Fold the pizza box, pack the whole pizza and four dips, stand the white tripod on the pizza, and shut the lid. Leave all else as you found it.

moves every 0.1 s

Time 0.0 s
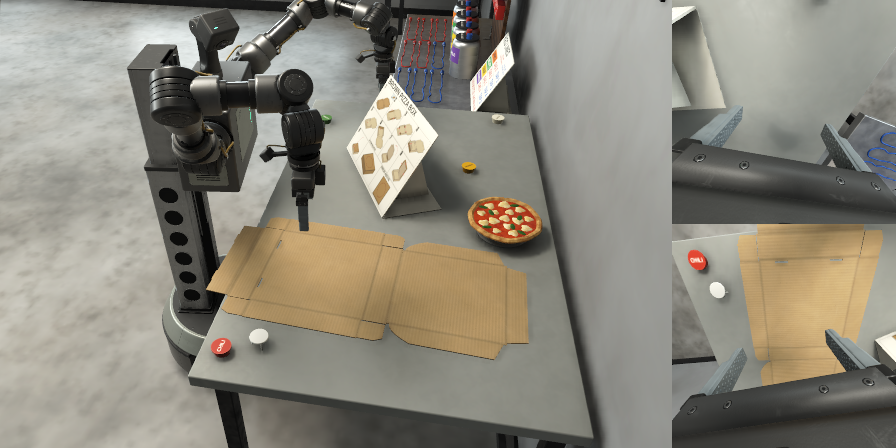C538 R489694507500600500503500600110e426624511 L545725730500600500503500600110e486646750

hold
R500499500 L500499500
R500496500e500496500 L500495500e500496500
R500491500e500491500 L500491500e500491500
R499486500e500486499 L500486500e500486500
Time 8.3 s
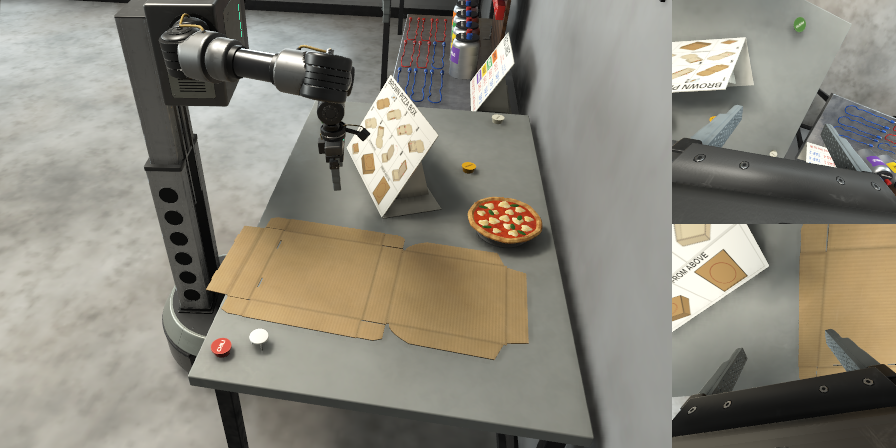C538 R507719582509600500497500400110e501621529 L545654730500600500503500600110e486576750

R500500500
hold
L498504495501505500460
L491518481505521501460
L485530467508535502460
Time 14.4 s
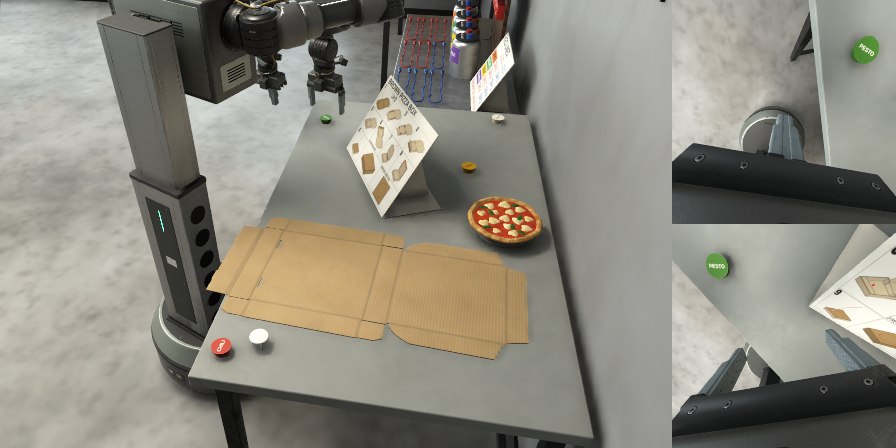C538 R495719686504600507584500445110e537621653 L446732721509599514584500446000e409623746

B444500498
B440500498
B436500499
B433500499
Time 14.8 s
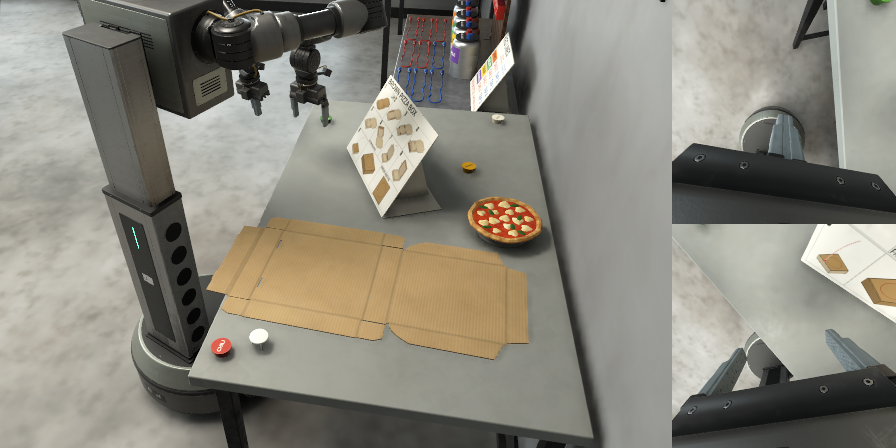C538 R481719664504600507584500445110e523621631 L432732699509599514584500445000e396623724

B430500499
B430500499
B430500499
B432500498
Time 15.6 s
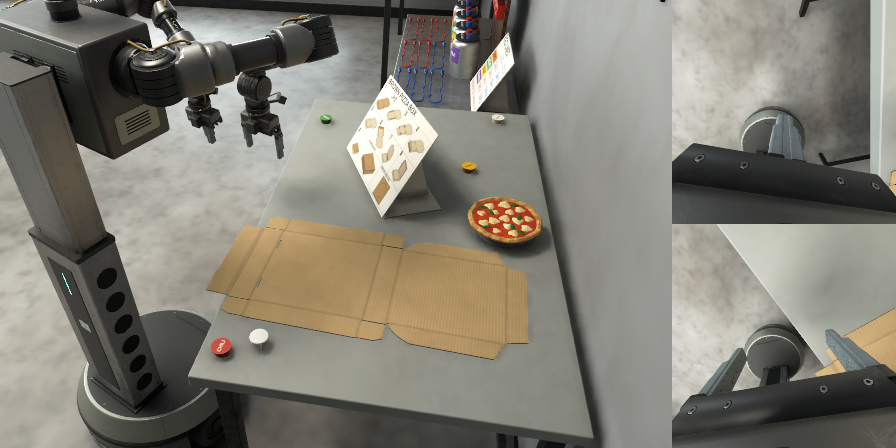C538 R449719615505600507583500444110e492621582 L401731650510598514583500445000e365623676

B456500499
B463500500
B471500500
B480500500
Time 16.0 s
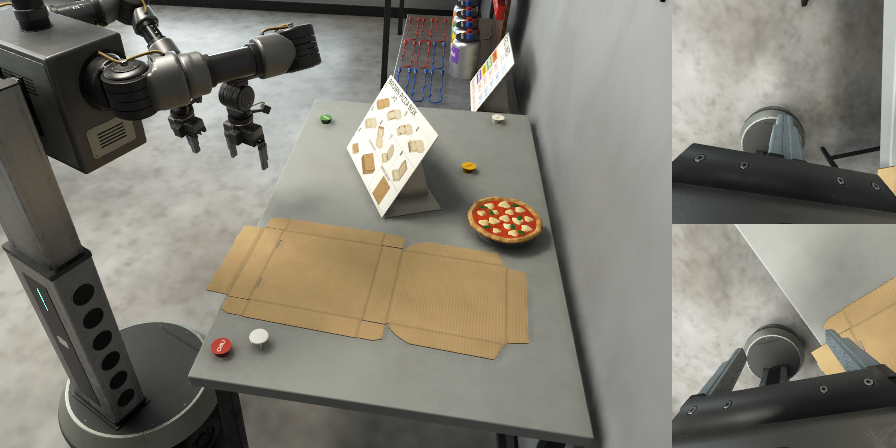C538 R440719601505600507583500444110e482621568 L392731636510598515583500445000e356623662

B488500499
hold
B502500494
B505500486
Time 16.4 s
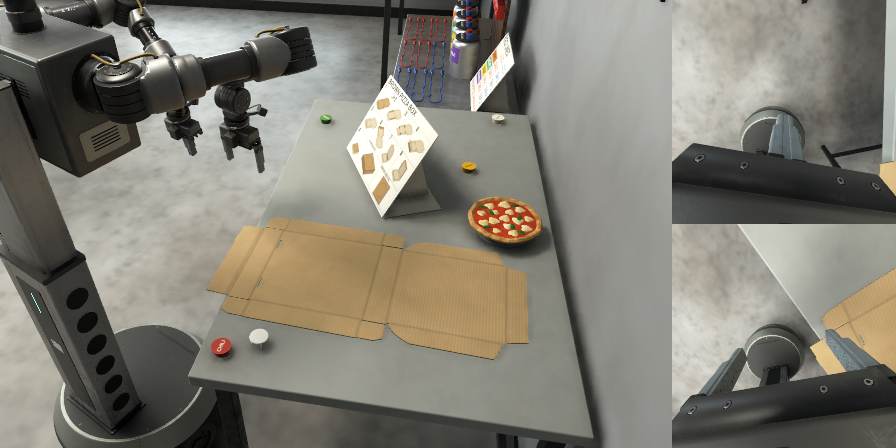C538 R439719598505600507583500444110e481621565 L391731634510598514583500444000e355623660

B507500477
L501499499 B509500469
R501500498 L501499498 B511500461
B513500454
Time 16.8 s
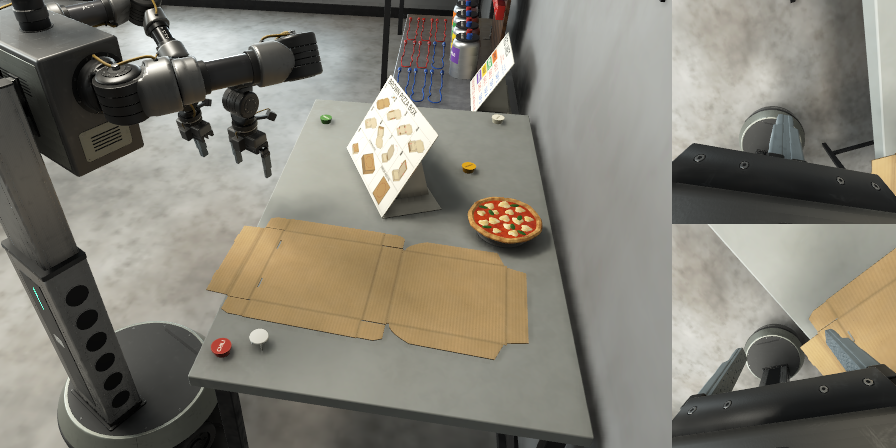C538 R447719591505600507577500436110e485621554 L402731631511598513577500437000e369623660

B515499447
B516499440
R501500499 B518499436
L500500499 B520499430
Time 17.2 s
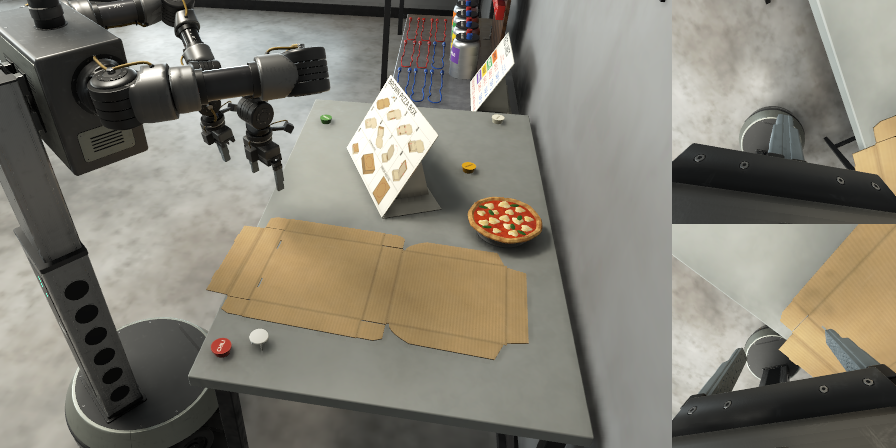C538 R459719576506600506565500424110e490621533 L422731624513599511565500424000e394623658

L501500499 B520499426
B521499423
B522498421
B523498418
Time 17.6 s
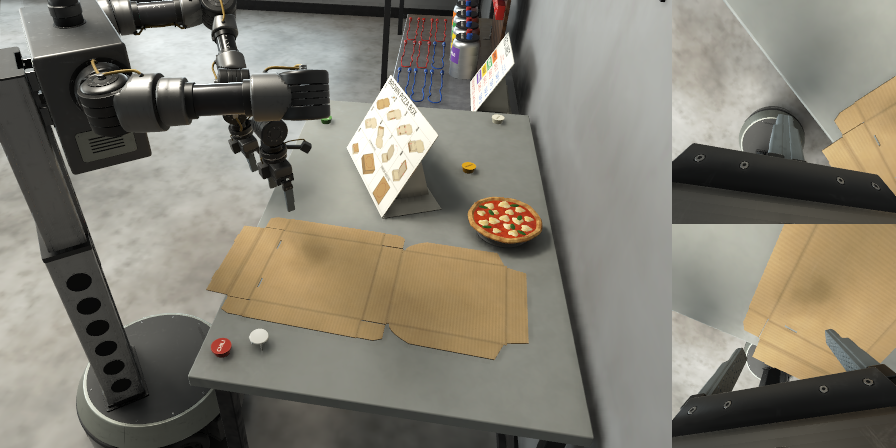C538 R470719554508600504545500411110e491621504 L445732608515599508545500411000e426623648

B523498419
B523498420
B523498418
B522498421
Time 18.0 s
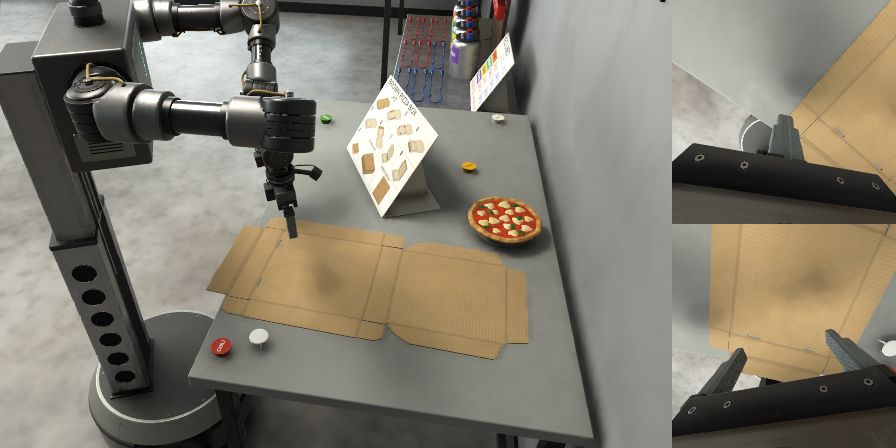C538 R477719527508600502522500402110e484621474 L466732586517599504522500402000e457623630

B521498424
B520498429
B519498432
B517499438
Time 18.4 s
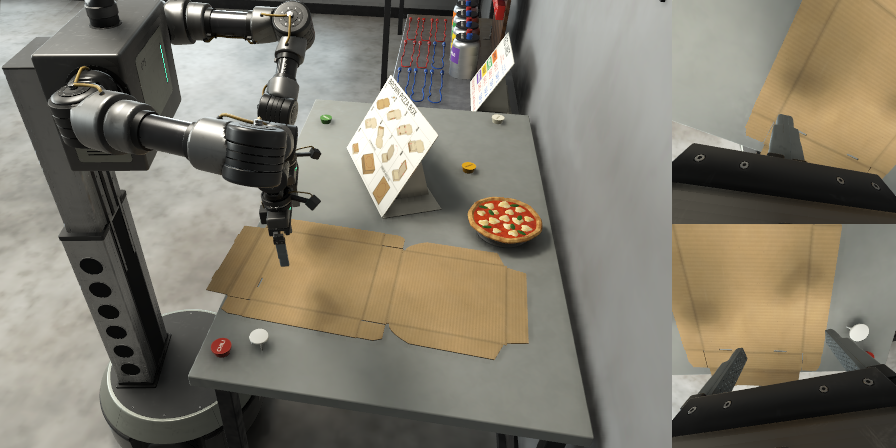C538 R476719503508600500500500400110e472621450 L479732563517599500500500400000e480623607

B516499444
B514499450
B512499457
B510499464
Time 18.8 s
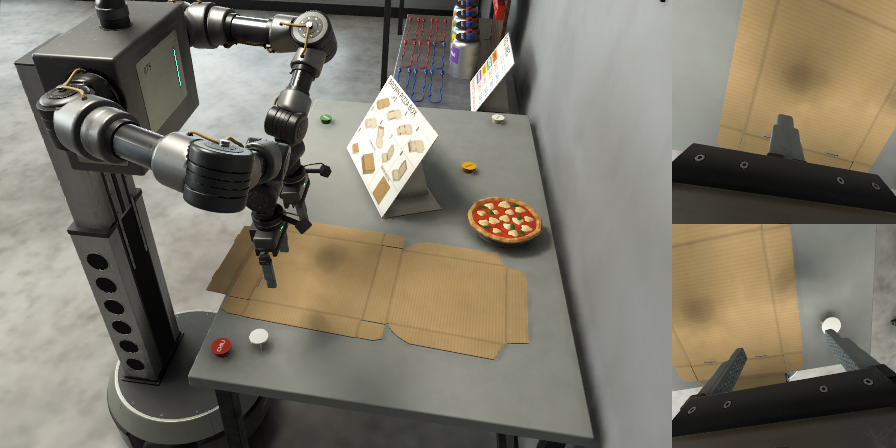C538 R473719487508600499484500401110e460621435 L485732545517599497484500401000e493623589

B508499472
R500499502 L500500502 B505499480
B503499489
hold
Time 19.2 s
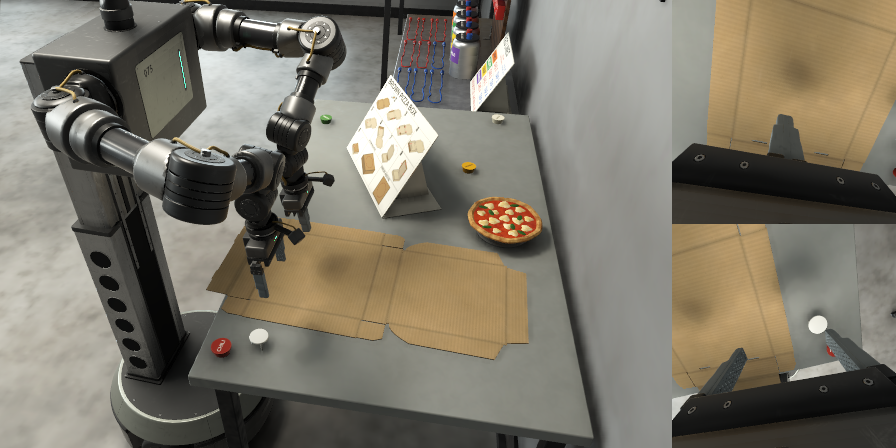C538 R471719480508600498478500402110e455621429 L487732538517599496478500402000e498623581

hold
R500500501
hold
hold
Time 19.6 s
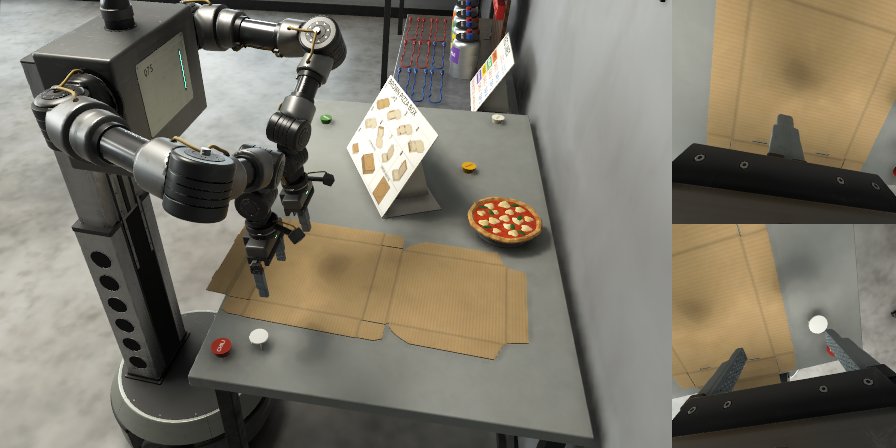C538 R471719481508600498478500402110e455621430 L487732538517599496478500402000e498623581

hold
hold
R499521495501500502460 L497512482487501505500 B500500500
R498543489502500504460 L495525467477502509500
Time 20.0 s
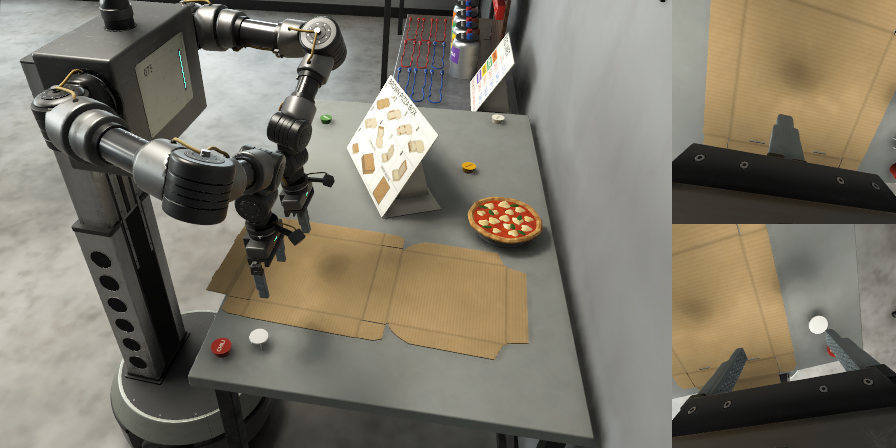C538 R471722480508600499478501402110e455623429 L486733535514598490477493403000e499625584

R498555486501501506460 L498535475482501507500
R499551487501501506460 L501539489492500503500
R498532491500500503460 L500537497e496540510
R498511496500500500460 L498530500
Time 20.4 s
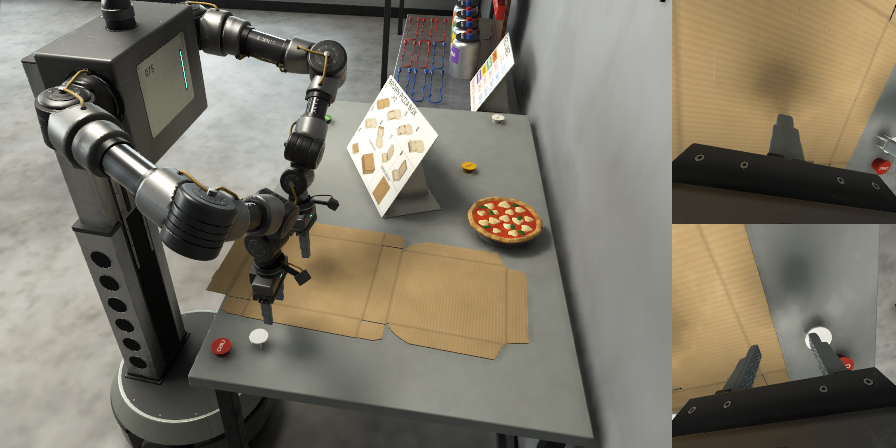C538 R470742475499600500477500403060e452638428 L486749529508596474478476405000e499643592

R499499500500500499460 L498522501
R500498501500500500460 L500516501
R501500501500500500469 L501511500
L500508500
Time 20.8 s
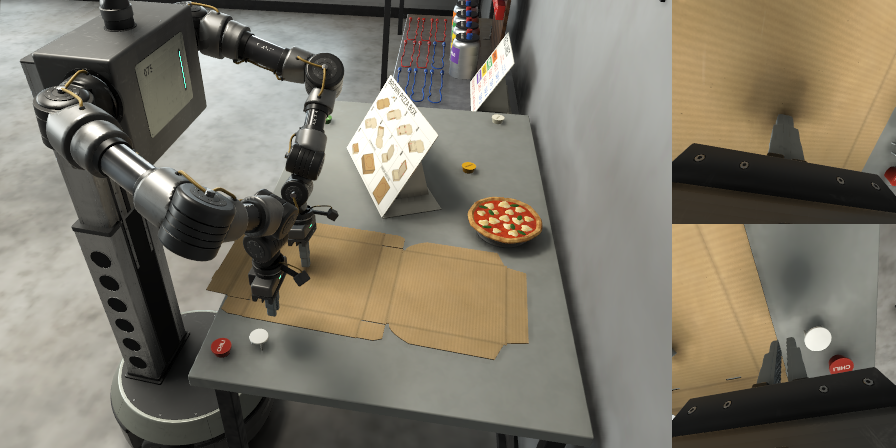C538 R470742475500600500477500403002e452638428 L486755529508596474478476405000e498649593

L500509500
R500500499 L500511500
hold
L500511500
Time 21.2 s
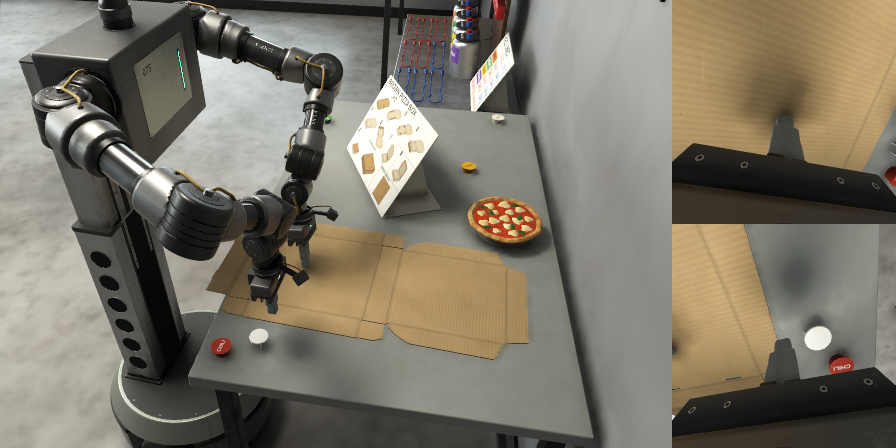C538 R470741475500600500477500403000e452638427 L486756529508596473478476406000e498650593

hold
hold
hold
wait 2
R503501499
